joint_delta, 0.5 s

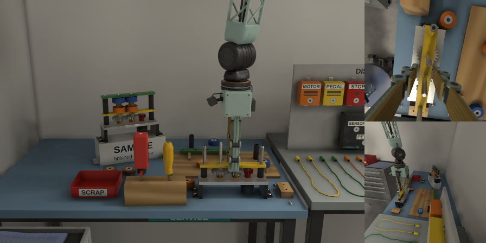R joints -12 51 118 -1 11 -48, 686 138 86, 0 0 -100, 87 -49 0, 40. Torso joints 328. Camera -236 840 563, 84 -47 -29, -49 -87 0

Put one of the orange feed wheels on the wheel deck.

R500429504503567497500
